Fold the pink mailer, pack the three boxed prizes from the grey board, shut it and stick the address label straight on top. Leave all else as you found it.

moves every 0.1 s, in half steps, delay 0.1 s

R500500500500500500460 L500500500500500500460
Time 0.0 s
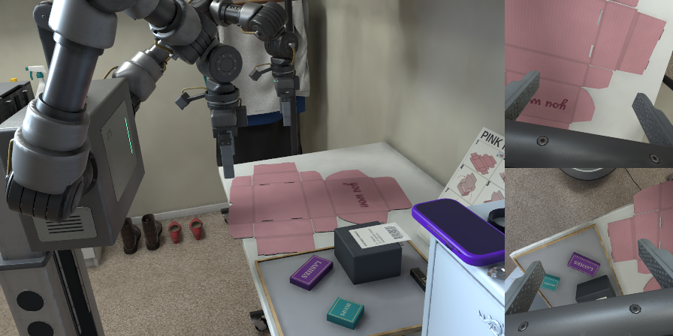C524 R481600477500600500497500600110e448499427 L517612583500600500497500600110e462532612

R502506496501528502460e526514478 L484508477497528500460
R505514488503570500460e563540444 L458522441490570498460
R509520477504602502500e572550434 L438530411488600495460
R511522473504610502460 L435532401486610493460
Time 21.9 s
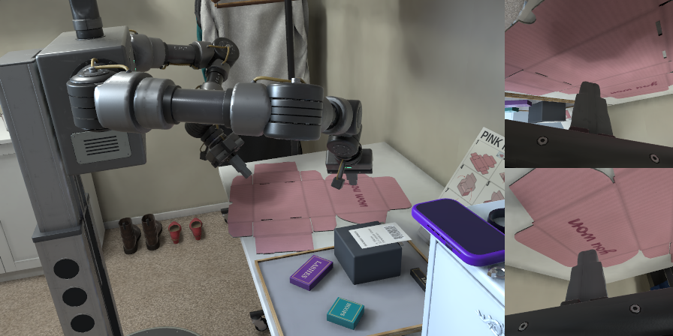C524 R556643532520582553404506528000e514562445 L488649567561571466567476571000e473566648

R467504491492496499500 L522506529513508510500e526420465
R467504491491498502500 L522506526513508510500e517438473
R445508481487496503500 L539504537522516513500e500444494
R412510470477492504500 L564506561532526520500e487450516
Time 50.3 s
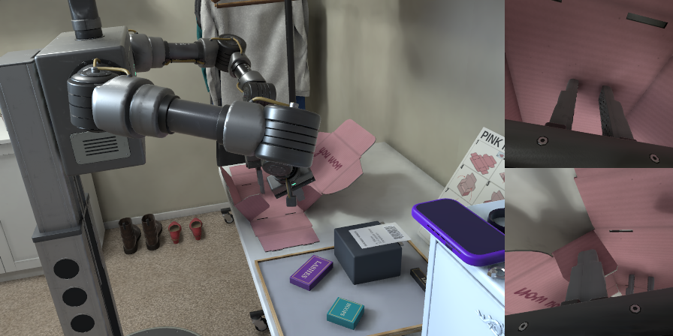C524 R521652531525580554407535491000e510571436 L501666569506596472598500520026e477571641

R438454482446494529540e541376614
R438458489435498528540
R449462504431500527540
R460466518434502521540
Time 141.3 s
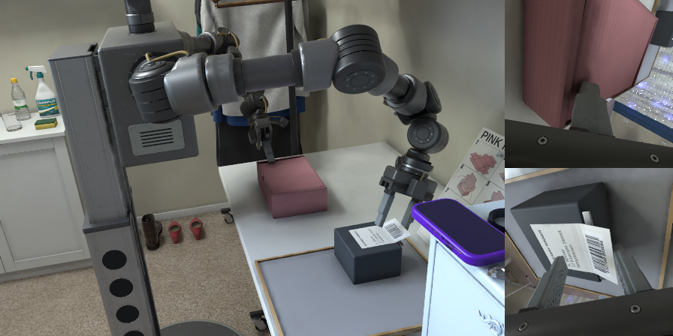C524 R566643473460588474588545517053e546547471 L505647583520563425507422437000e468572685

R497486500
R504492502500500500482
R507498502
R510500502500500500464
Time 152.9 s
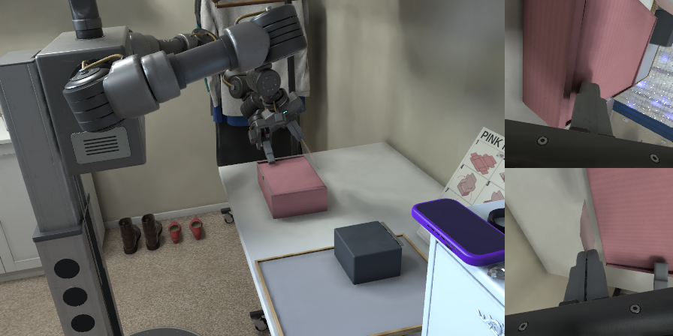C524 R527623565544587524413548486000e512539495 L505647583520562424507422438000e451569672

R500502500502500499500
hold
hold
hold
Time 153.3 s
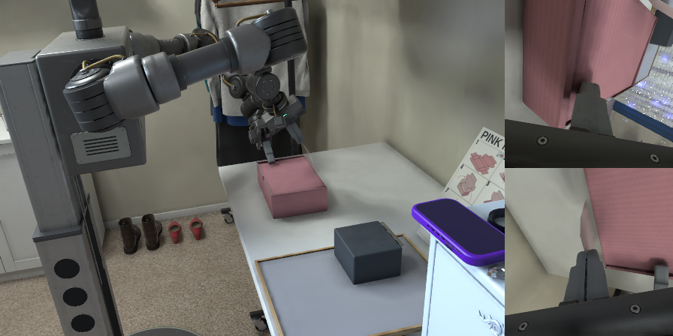C524 R526624565545586525414549487000e512539495 L505647583520562424507422438000e451569672

hold
R485510497
R465520496
R452528493
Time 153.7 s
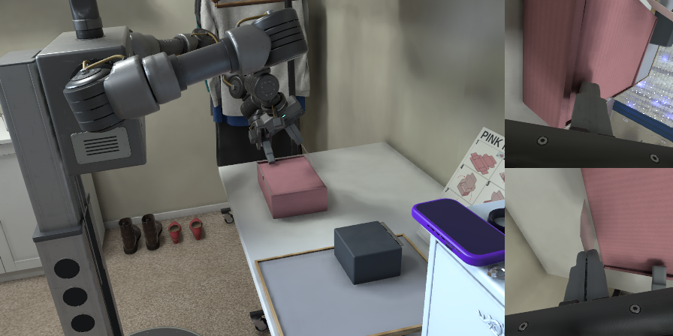C524 R523625564544586525414548486000e512540496 L505647583520562424507422438000e451569672

R455528493
R458534494
R464538494498500501500
R468544496
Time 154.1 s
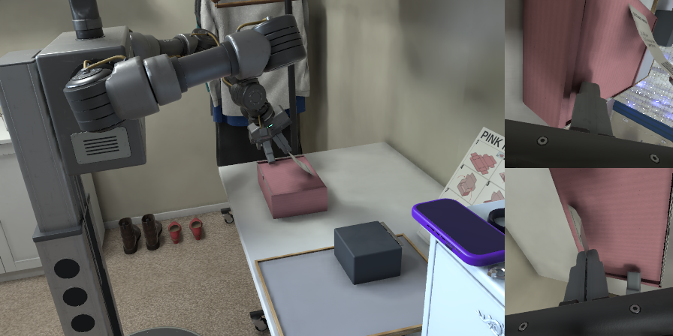C524 R515632563544586525414548486000e511544500 L505647583520562424507422438000e451569672

R473546496
R478550495e497532515
R485550497e497534513
R492538499e498526507
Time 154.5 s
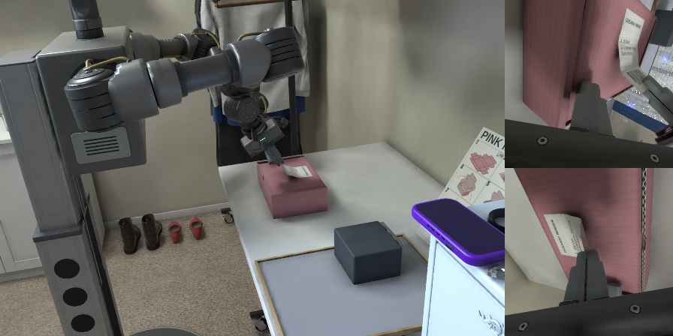C524 R510641562544586524413548486000e511551503 L505647583520562424507422438000e451569671

R497524500501500502512e501518502
hold
R499506498500500503520
R496510498496500517500
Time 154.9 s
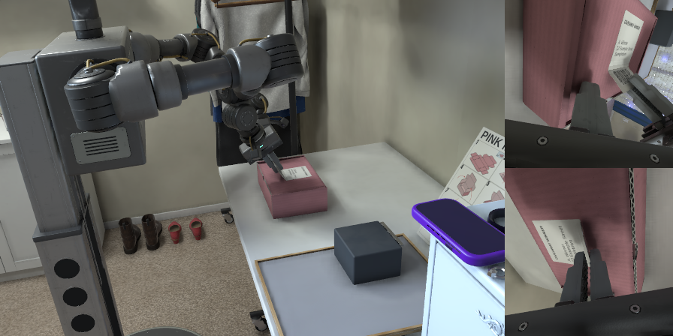C524 R509644563544586525413548486019e511553504 L505647583520562424507422438000e451569672

R493512498495502531500
R487514497494502539500
R483516496494500542500
R483514496492498543500
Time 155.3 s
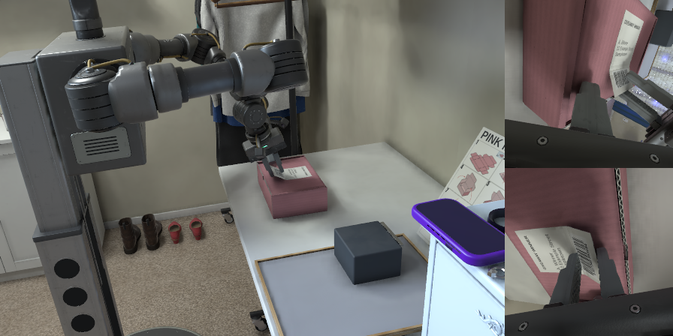C524 R507647562522595521404525486020e513555497 L505647583520562424507422438000e451569672

R487510497494500542500
R490510501496500535500
R494512500498500525500
R496508501
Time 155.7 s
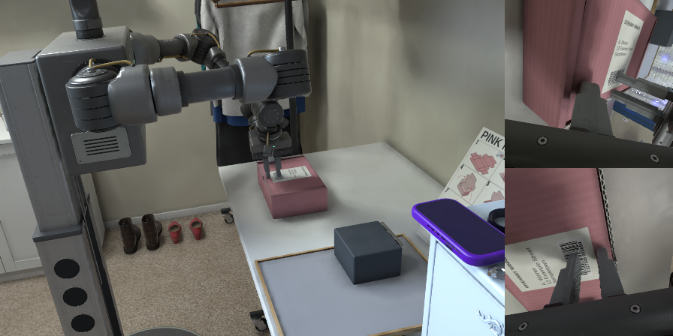C524 R505648562499598518401502485020e514558493 L505647583520562424507422438000e451569672

R498506501498500504500
R507498502494500500500
R522488505490500498500
R552484509482500494500
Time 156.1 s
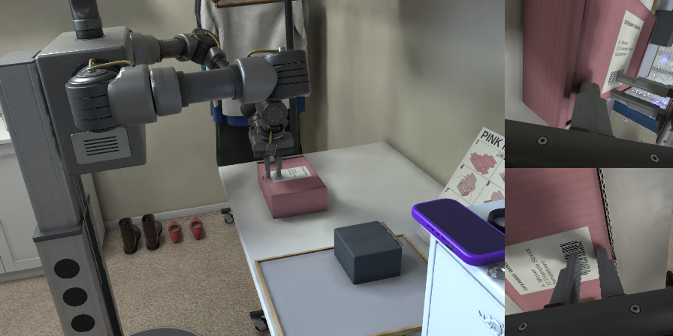C524 R506648562498599514401500485020e514557496 L505647583520562424507422438000e451569672

R567490511475500492500e471470577
R556506511478500492500e474484569
R534514506488500495500e482502541
R513514500e494504515
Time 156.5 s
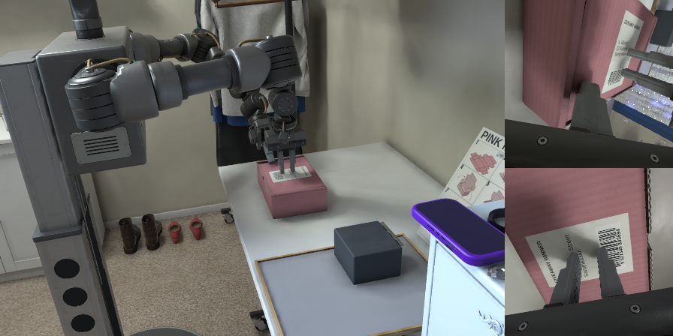C524 R516648564502600501401502485020e509554507 L505647583520562424507422438000e451570672

Re498500504
hold
hold
R501500502
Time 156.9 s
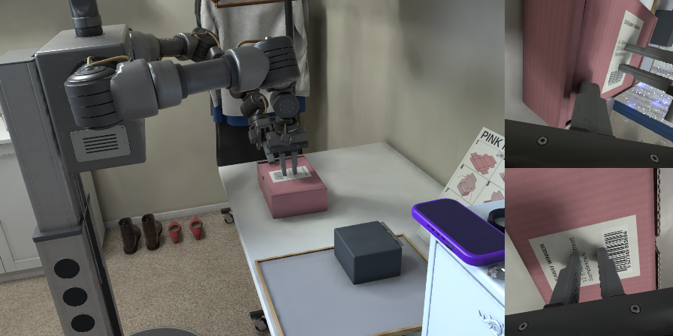C524 R517648563502600501401502485020e509554508 L505647583520562424507422438000e451569671

hold
hold
R503502500
hold
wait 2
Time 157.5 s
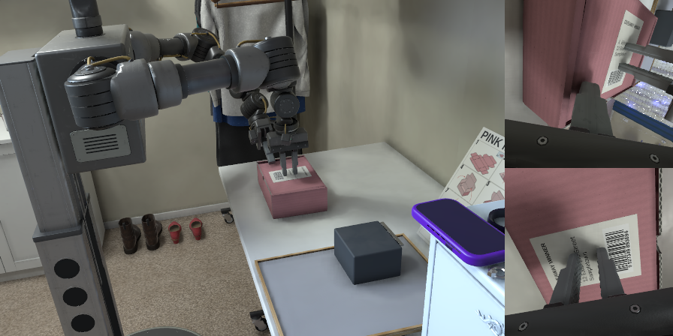C524 R517648564503600501401503485020e509554508 L505647583520562424507422438000e451569671

hold
R501504502
hold
R501506502
R501506502498500501520
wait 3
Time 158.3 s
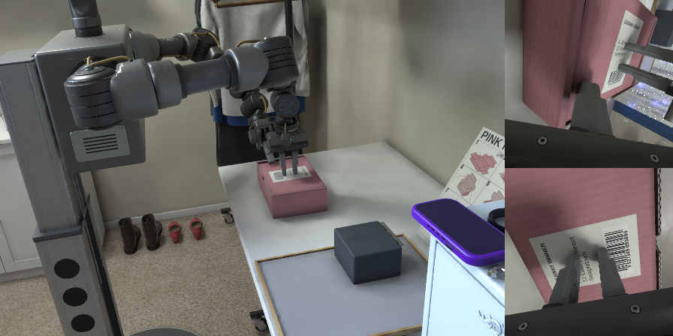C524 R517648564502600500401502484036e509554509 L505647583521562424506422438000e451569671

hold
hold
R506506498500500500526
hold
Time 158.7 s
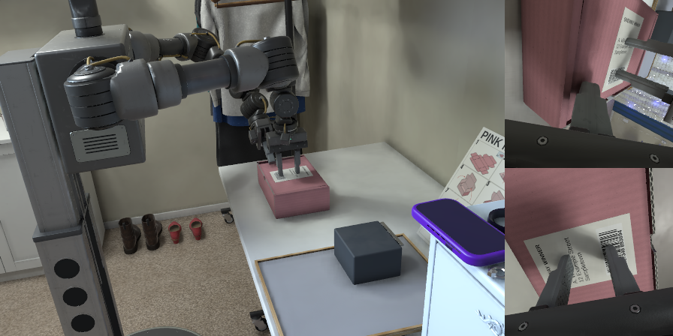C524 R516648564502600500401502484052e509554509 L505647583521562424506422438000e451569671

hold
hold
R503506500500502500526
hold
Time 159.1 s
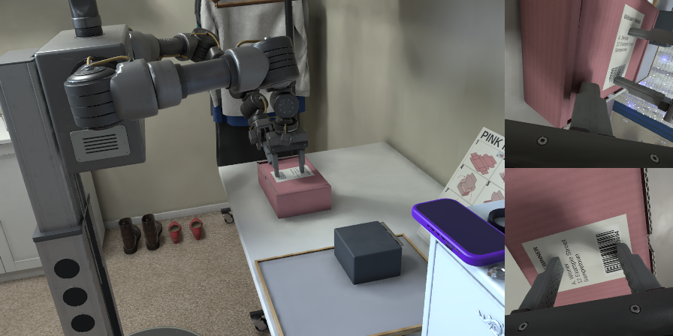C524 R517648564503600501401503484077e509554508 L505647583521562424506422438000e451569671

R504506499
hold
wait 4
R503480495498498501500
R503452485500496500520 L498504501
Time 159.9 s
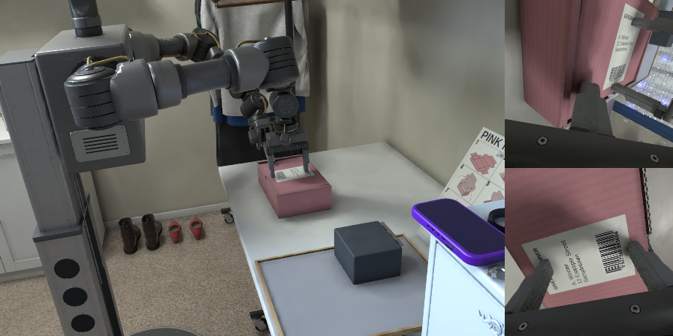C524 R517648563503600500401503484090e509554508 L505647583521562424507422438000e451569671

R501438457502490496500 L498482501
R497442424501484492500 L497458503506502500540
R496446402498478488500e521432410 L493444511513500500540
R495448392500476487500e512420406 L485448523520498499540
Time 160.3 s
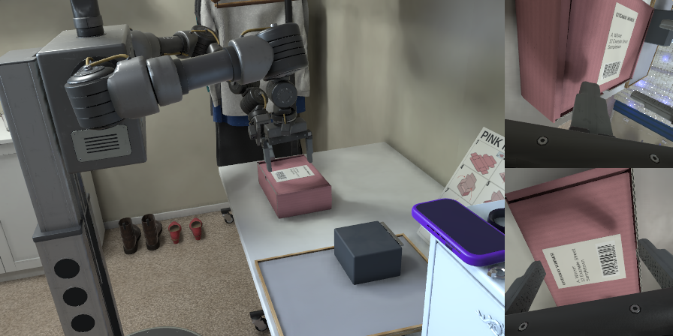C524 R517636551508600501404508475109e513543494 L504641584520565427507424435004e450564673

R495450389500474487500e507426400 L477458541527496498540
R494450390498474488500e503440398 L471464556533496499540
R495450389497476487500e496448399 L469466563536496499540
R496452396497478487500 L469466563536496499540
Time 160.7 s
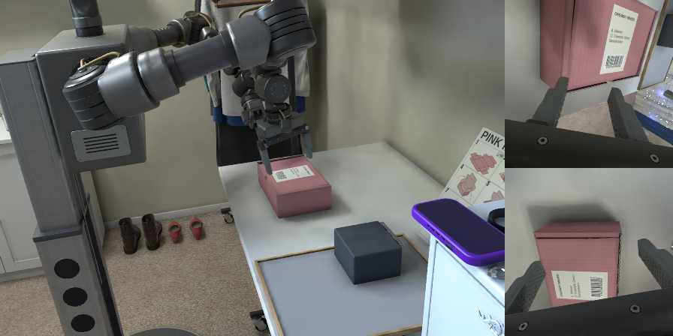C524 R516626529517598503411517458109e513530474 L499633594523578442508439421062e445551676

R497468432498484491500 L468466561537496498540
R498488473 L470466557534494497534
L481478540523496499500
hold
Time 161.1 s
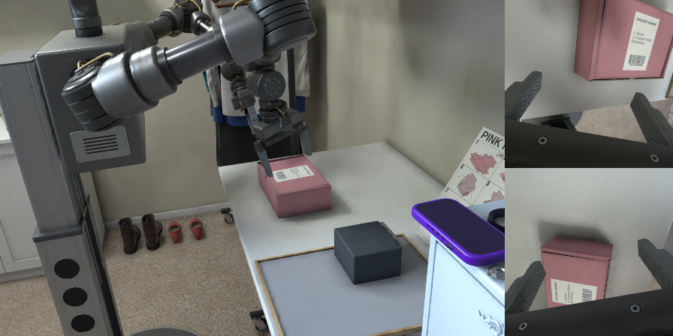C524 R515622520521598504415520452109e512526465 L494627604527588461510457410110e441541678

L501502504
hold
hold
hold
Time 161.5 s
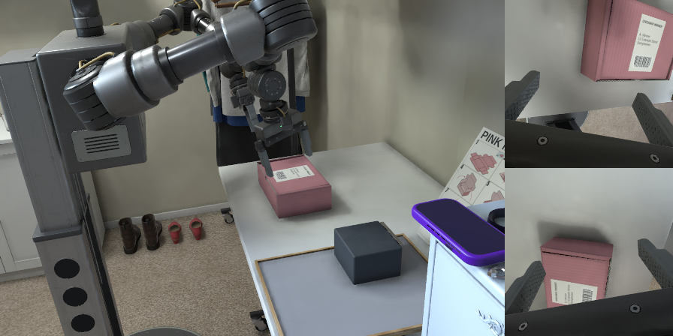C524 R515622520521598504414520452109e512526466 L494627605526589462510458410110e441541677

hold
R498498501 L497500500
hold
hold
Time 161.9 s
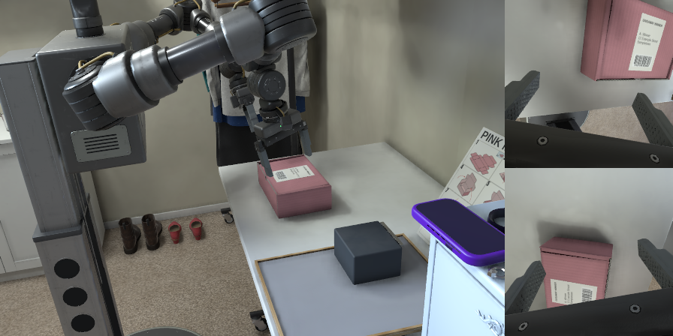C524 R515622521521598503414520452109e512526466 L494627605526589462510458410110e441541677

R499500498 L499500498
hold
hold
hold
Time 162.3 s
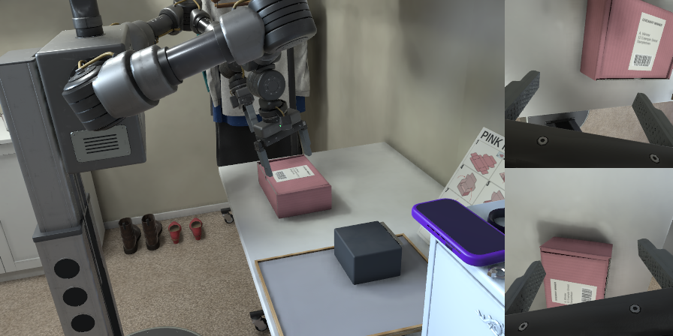C524 R515622520521598503415520452109e512526466 L493627605526589462510458410110e441541677

hold
hold
hold
hold
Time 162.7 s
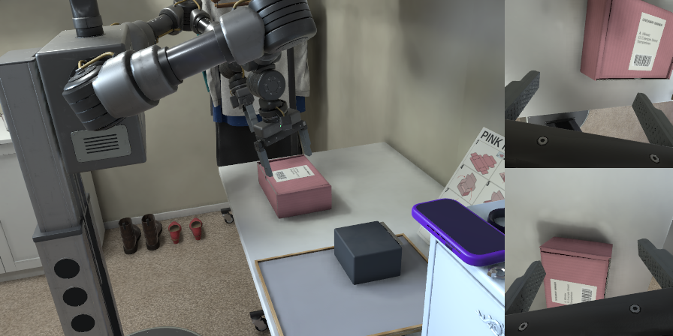C524 R515622520521598503414520452109e512526466 L493627605526589462510458410110e441541677

done
